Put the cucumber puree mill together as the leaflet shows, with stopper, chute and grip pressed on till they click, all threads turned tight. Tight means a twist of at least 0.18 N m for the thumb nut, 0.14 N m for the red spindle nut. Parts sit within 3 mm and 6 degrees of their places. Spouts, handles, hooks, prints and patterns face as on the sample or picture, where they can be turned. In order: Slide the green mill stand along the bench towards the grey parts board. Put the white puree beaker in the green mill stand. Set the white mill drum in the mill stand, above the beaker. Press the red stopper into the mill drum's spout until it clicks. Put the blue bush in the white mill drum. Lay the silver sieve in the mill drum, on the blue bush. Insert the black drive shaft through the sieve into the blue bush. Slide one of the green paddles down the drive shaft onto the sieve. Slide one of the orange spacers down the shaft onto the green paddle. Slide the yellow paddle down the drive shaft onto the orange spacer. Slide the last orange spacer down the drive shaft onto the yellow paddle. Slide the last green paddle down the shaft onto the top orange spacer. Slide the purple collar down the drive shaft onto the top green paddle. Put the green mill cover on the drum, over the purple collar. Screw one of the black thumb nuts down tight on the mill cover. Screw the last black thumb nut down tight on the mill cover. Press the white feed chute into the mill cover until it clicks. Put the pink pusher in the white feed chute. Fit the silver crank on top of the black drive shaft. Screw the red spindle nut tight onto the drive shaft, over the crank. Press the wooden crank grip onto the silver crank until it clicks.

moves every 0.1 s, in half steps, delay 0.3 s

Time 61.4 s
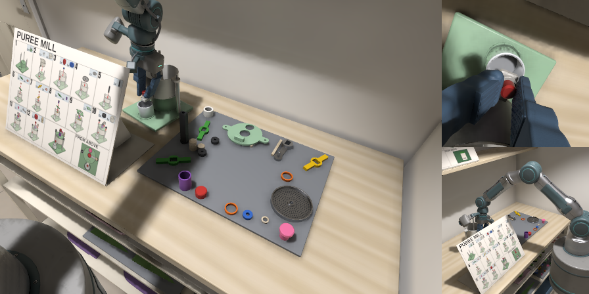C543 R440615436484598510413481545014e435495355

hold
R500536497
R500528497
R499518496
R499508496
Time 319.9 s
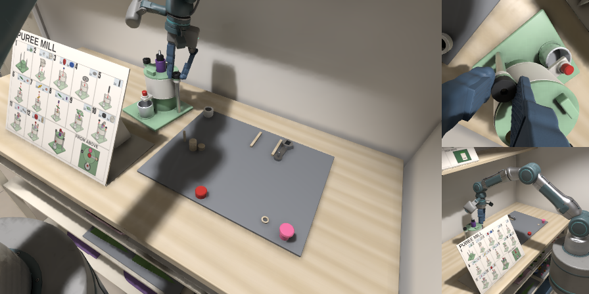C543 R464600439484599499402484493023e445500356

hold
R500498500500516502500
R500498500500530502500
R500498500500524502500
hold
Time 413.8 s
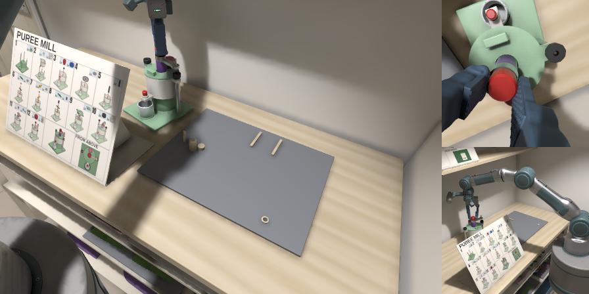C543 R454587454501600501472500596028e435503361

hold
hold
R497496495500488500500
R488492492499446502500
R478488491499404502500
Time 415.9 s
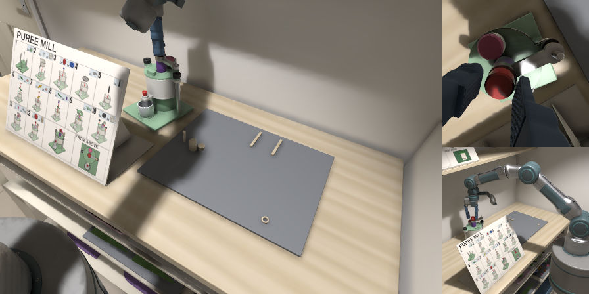C543 R455586446500600500538500407035e435496356

R503500506499436499500
R499498503500478500483
hold
hold
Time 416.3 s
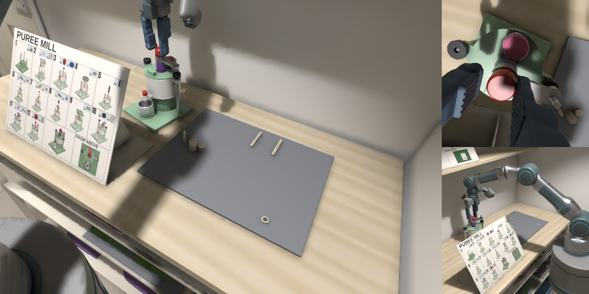C543 R457586448500600499589500455035e436499358

hold
hold
R498498496503500501500
hold
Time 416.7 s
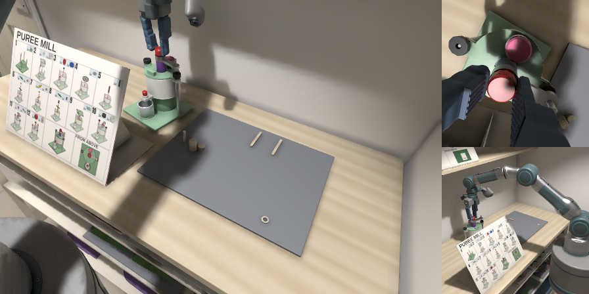C543 R457586449500600499590499457028e436499358

hold
R494498492501550502500
R489498487501600502500
R487498487501620502500
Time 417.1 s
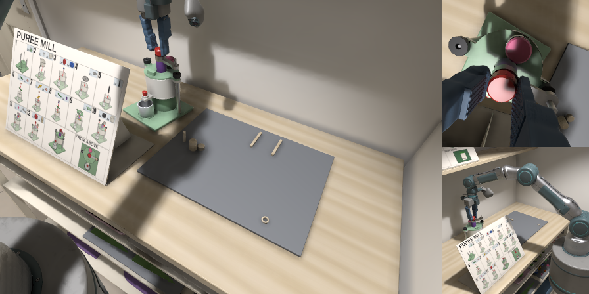C543 R457586449501600500590499457028e436498358

R484498490502620504500
R485498493502620504500
R484498497503620503500
R484498498504620502500
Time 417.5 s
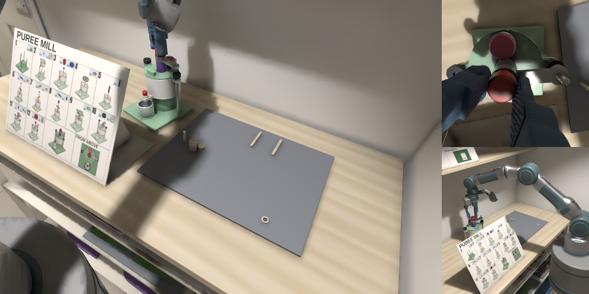C543 R455586447501600500532499405028e435496356

R486498502502618502500
R487498505503618501500
R490498506504618502500
R491498508504618501500
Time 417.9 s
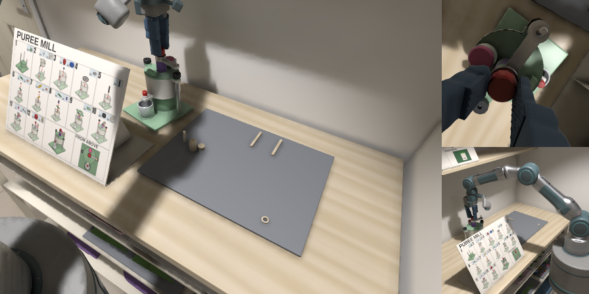C543 R452586447501600499447499415028e434497357

R495498508503620499500
R497498508503620499500
R501498508502620498500
R503498508502620500500
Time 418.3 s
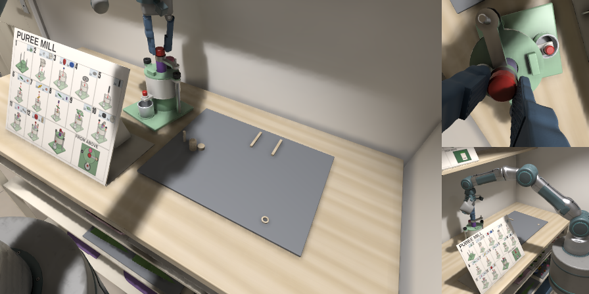C543 R450586450500600499401500487028e433499359

R506498504502614499500
R505498501502586499500
R503498497500558500500
R501498496500542500500
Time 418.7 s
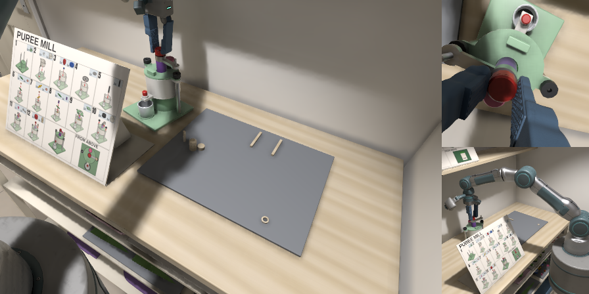C543 R451586453499600500426500567028e434502361

R501498496500540500500
R500498496500540500500
R500498496500538500500
R500498496500522500500
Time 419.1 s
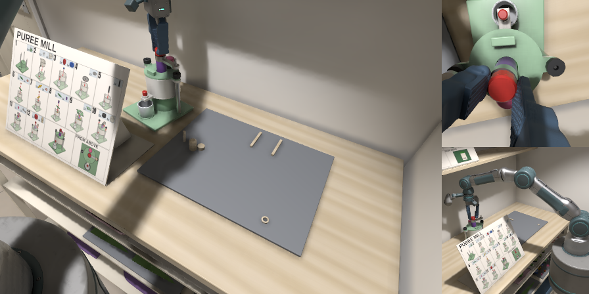C543 R453586454500600500456500590028e435502361

R497498495500508500500
hold
hold
R501498496
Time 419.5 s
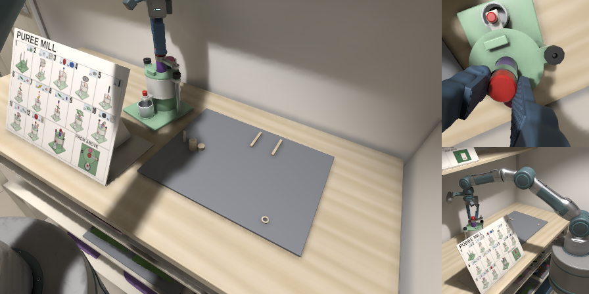C543 R453586454500600500472500596028e435503361

hold
hold
hold
R499498496500500500510
R499498496500500500507
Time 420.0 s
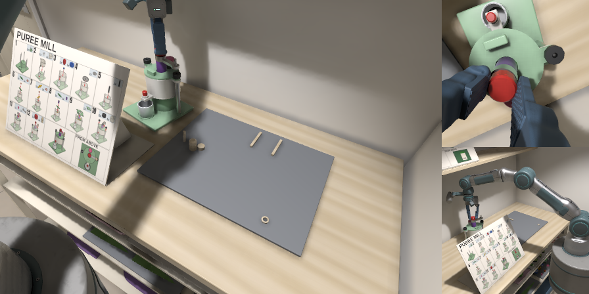C543 R453586454500600500472500596028e435503361

hold
hold
R501496496500496500500
R493494494500460500500
R486492492500414500500
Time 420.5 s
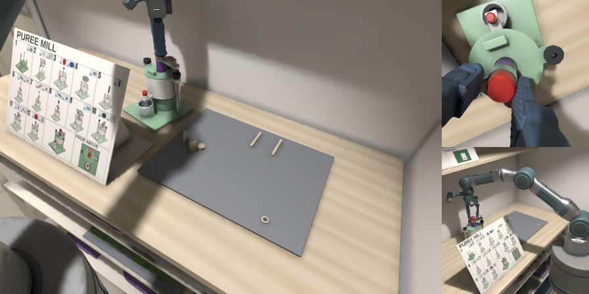C543 R453586454500600500473500596035e435503361

R481492488500386500500
R486494486500380500500
R492496483500380500500
R498496480500382500500
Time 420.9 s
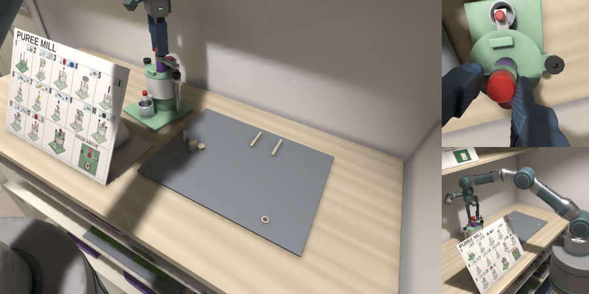C543 R451586453500600500436500577035e434502361

R501498479500382500500
R504498480500380500500
R508496481500380500500
R511496483498382499500
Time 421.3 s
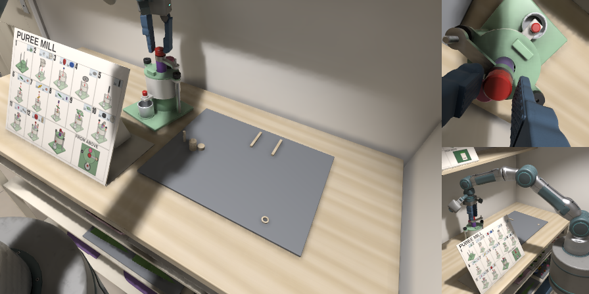C543 R449586450500600500400500499035e433498358

R514496485498382499500
R514498489499380499500
R516498492499380498500
R517498494499382498500
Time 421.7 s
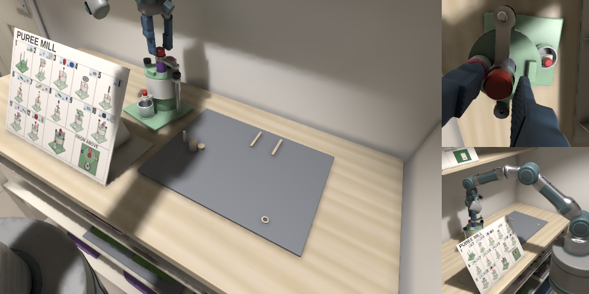C543 R451585447500600500437500422035e434495356

R518496498500382500500
R518496504500382500500
R514498509501380498500
R507502511501384498500
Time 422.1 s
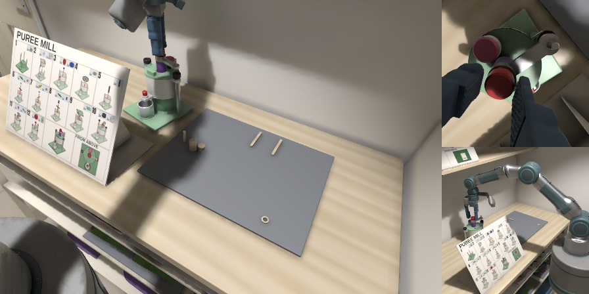C543 R454586446500600500521500402035e435495356

R503500506501420499500
R499500503500468500483
R497498499
hold
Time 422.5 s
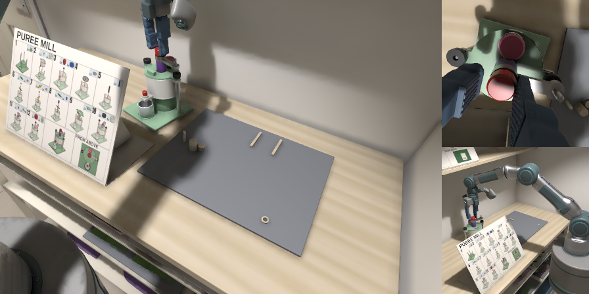C543 R457586448500600500587500451035e437498357

hold
hold
hold
R495498494503550501500
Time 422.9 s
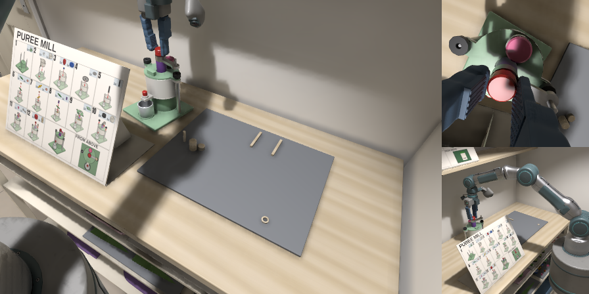C543 R457586449500600500590500456028e436499358

R490498489503598501500
R488498489501618502500
R487498490500620503500
R485498493501622503500
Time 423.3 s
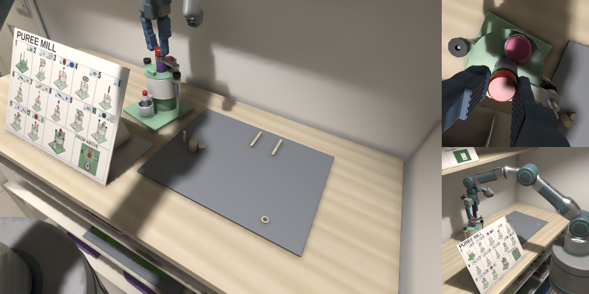C543 R457586448501600500577500436028e436497357

R484498497501620503500
R486498499502618502500
R486498502502620502500
R489498504503620503500
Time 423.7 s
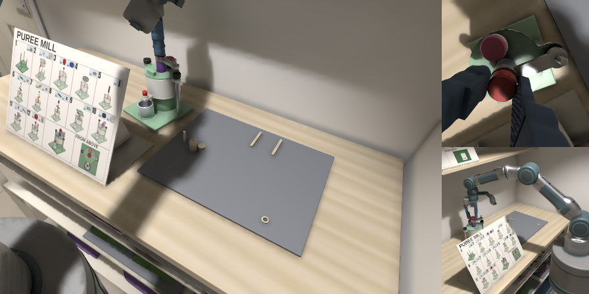C543 R454586447501600499499499400028e434496356

R489498505504618502500
R493498507503618500500
R495498508503620499500
R497498507502620501500
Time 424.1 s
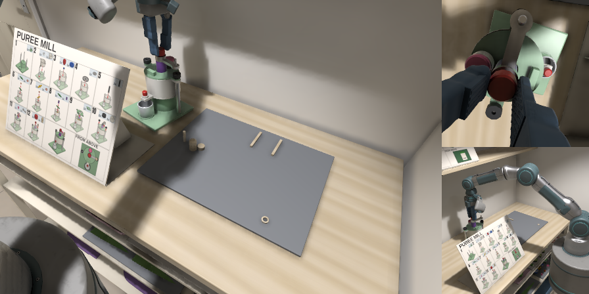C543 R451586448500600499422500437028e433497358

R499498508502616500500
R501498492500472500500
hold
hold
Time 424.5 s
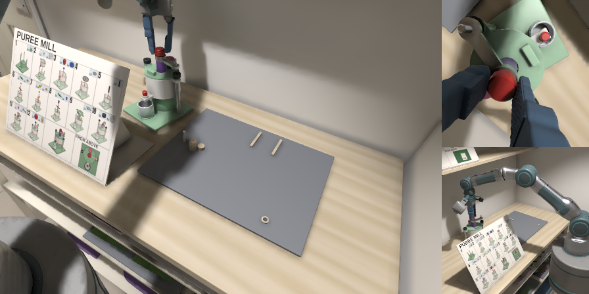C543 R450586451500600499402500518029e433500360

hold
hold
R500500496498516498500
R500500498500528498500
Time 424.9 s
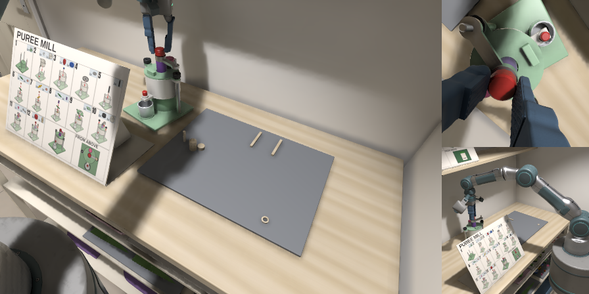C543 R450586451500600500400500495028e433499359

R500500498500522500500
hold
hold
R500500496500518500500
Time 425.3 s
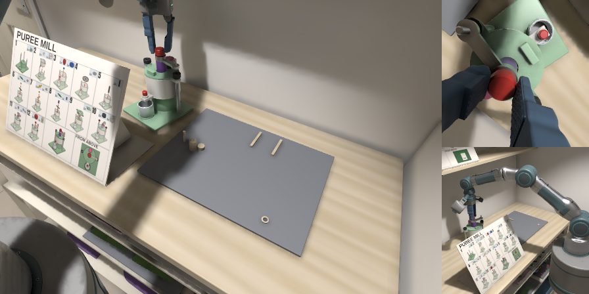C543 R450586451500600499400500507028e433500359

R500500498500532500500
R500500498500524500500
R501500496500510500500
hold
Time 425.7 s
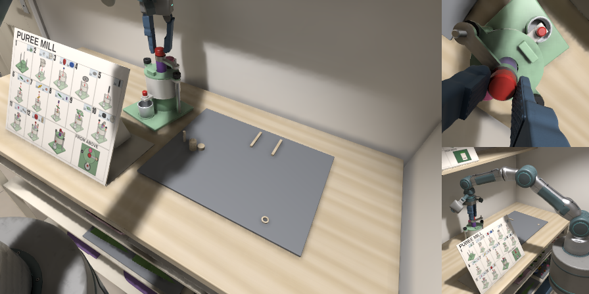C543 R450586451500600499401500516028e434500360

hold
R501500496500518500500
R501500498500530500500
R501500498500524500500
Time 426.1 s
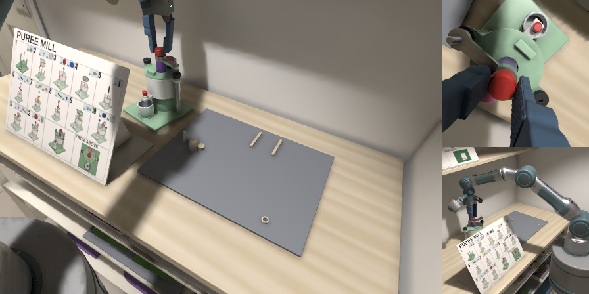C543 R451586451500600499403500523028e434500360

hold
R500500494
hold
R500496496500500500500
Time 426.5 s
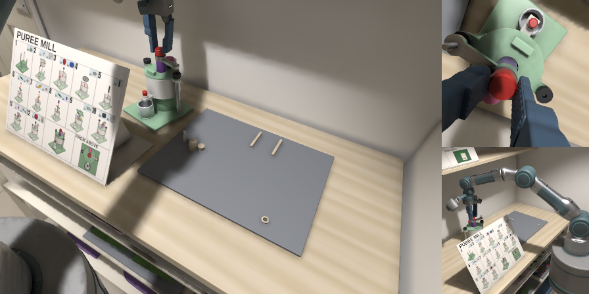C543 R451586452500600499406500535028e434501360

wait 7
R500496496500500500510
R500496496500500500507
hold
hold
hold
hold
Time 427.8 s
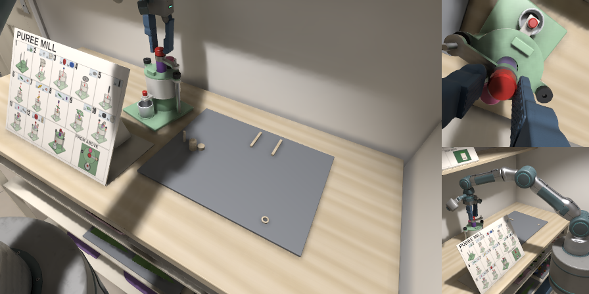C543 R451586452499600499406500535038e434501360

R499490496500502500500
R499482496500504500500
R498476494
R503478490500502500495
R512486476502502499500
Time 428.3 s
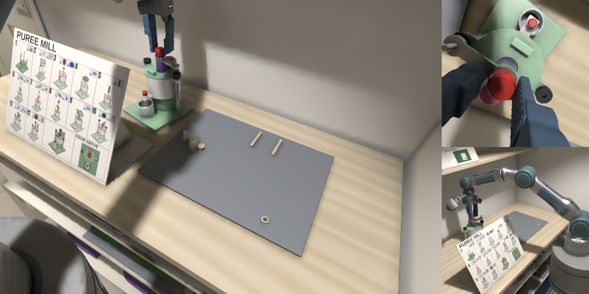C543 R450585452499600499407500536035e434501360

R521496457504504498500
R534502434504506498500
R543508417505508496500
R550518410505508496500
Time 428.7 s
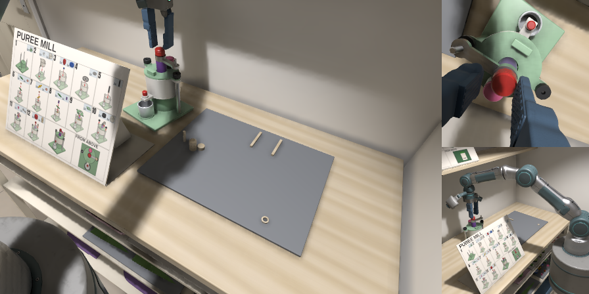C543 R452582449500600500408500538030e434495355

R550526407505508498500
R551534410505508497500
R550536411505510497500
R549538410504510495500
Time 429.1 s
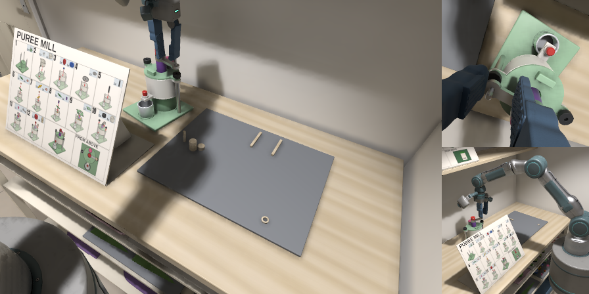C543 R461585432502600504410500543030e437483342

R548540411504508495500
R544550418503508496500
R539560427502508496500
R532570444
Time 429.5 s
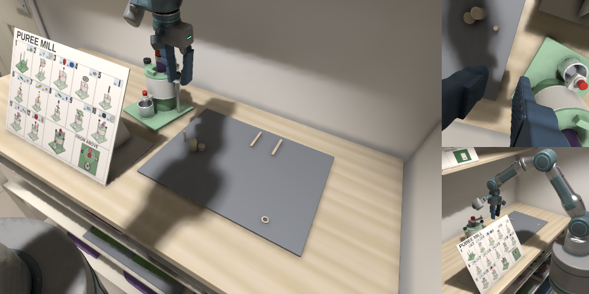C543 R472594413505600508413500549030e440476332

R523574458502504499500
R512576474
R507572484501502497500
R502554492
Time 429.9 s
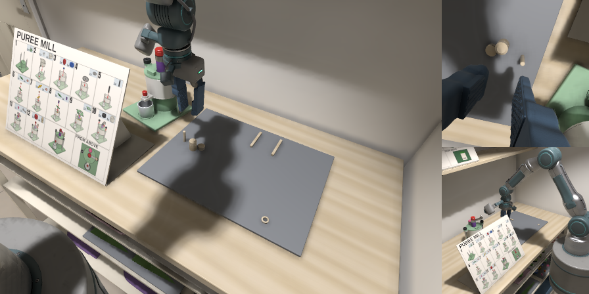C543 R480607400506599510415500553030e445478332

R500534496
R499514498
hold
R499498498
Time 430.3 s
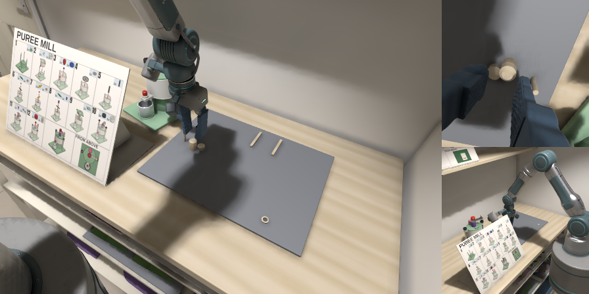C543 R481621397507599510416501554030e449483337

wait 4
R497498499
hold
hold
hold
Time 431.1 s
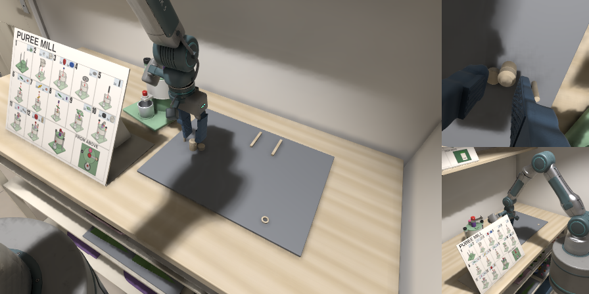C543 R481623397508599510416501554030e449483338

R500510500
R500522500
R500530500
R500528500503500501500
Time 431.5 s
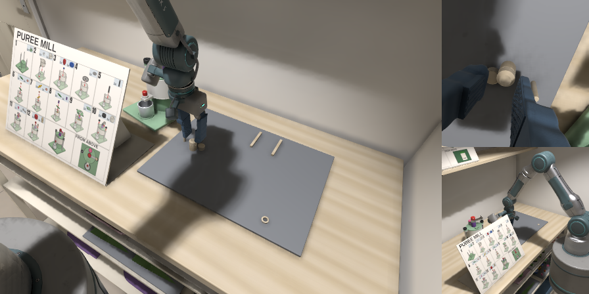C543 R481624397508599510416501554030e449484338

R501526497
R502518496
R501510497
hold
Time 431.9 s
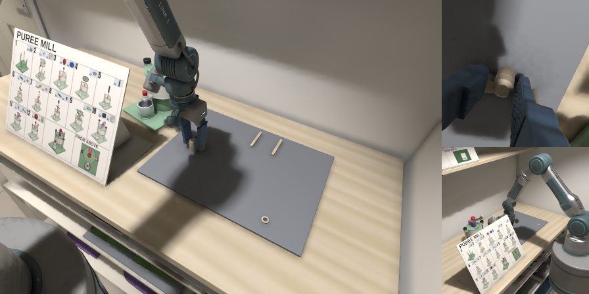C543 R481630397507599511416500554030e451487342

hold
R499496498500500500481
hold
hold
hold
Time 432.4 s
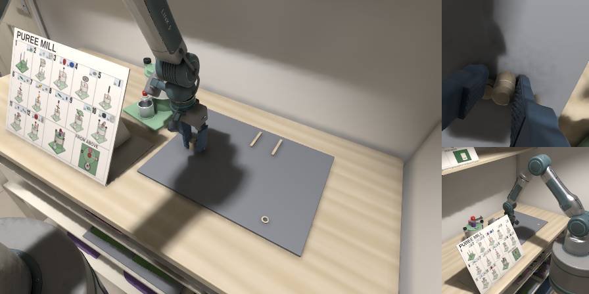C543 R481632397507599511416500554030e452488343

hold
hold
hold
hold
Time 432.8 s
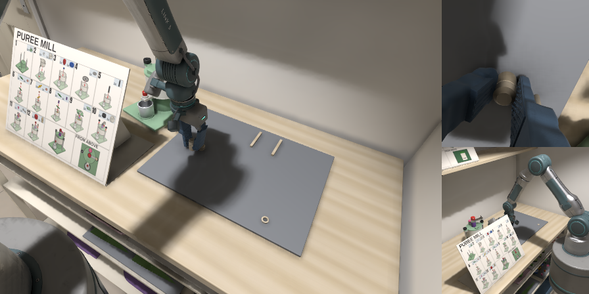C543 R481632397507599511416500554020e452488343

R501488497
R501476497
R499466498
R499460498
R499446498
R498430501
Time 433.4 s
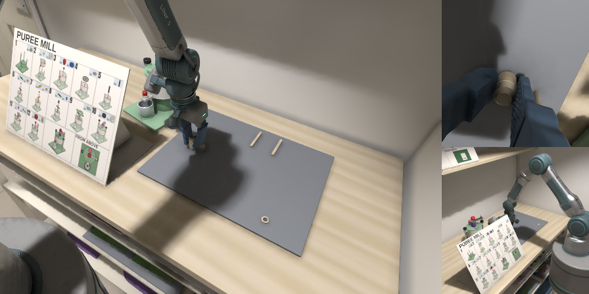C543 R481628397507599511416500554020e451486340

R495412508500496500500
R492402514500494500500
R488402526500490500500
R483406538500484500500
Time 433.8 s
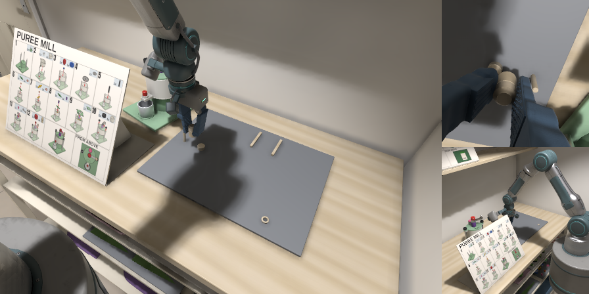C543 R481614398507599511415500553020e447479333

R479414551498478501500
R475422563501474502500
R471436574501470502500
R466446581501466502500
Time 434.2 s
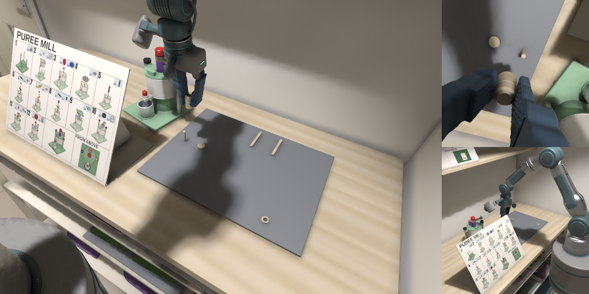C543 R478594406506599511410500543020e441474328

R465456587501464502500
R464464587502464501500
R466472581502466502500
R472476569502472502500
